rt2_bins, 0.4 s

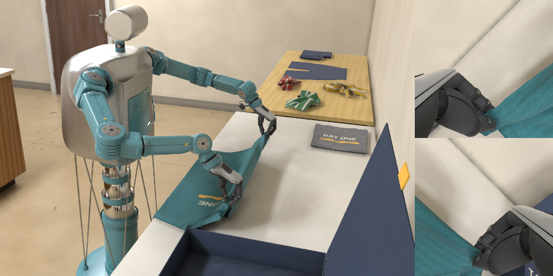R 592 -304 127, 0 0 -100, 100 0 0, 1, tips 11 36 125, 21 50 125, 4 53 127. L 604 316 126, -1 0 -100, -100 0 1, 2, tips 11 -35 125, 22 -50 126, 5 -54 126. Base. Camera 886 -1567 890, -26 88 -39, 96 29 1

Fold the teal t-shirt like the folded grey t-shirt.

0 148 128 94 128 123 128 255 128 128 128 128 128 128 128 128 128 150 128 95 128 121 128 255 128 128 128 128 128 128 128 128 128 128 128 128
